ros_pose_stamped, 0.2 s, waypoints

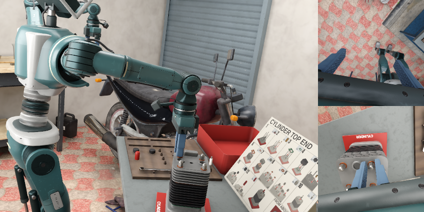R 234 -612 203, 0 -1 -100, 46 89 -1, 19. L 356 348 370, 0 0 -100, 0 -100 0, 110. Base. Camera -396 -1345 592, 57 78 -26, 82 -56 12
right_pose: {position: {x: 0.2336, y: -0.6122, z: 0.2031}, orientation: {x: 0.237, y: 0.972, z: -0.003, w: 0.001}}
right_gripper: {position: 0.0192}
left_pose: {position: {x: 0.3562, y: 0.3484, z: 0.3704}, orientation: {x: 1.000, y: 0.001, z: 0.000, w: 0.000}}
left_gripper: {position: 0.1100}
base: {forward: 0.0000, left: 0.0000, turn_left: 0.000}

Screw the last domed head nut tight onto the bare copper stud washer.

right_pose: {position: {x: 0.2337, y: -0.6145, z: 0.2033}, orientation: {x: -0.004, y: 1.000, z: -0.002, w: 0.001}}
right_gripper: {position: 0.0272}
left_pose: {position: {x: 0.3562, y: 0.3482, z: 0.3707}, orientation: {x: 1.000, y: 0.001, z: 0.000, w: 0.000}}
base: {forward: 0.0000, left: -0.0001, turn_left: 0.000}
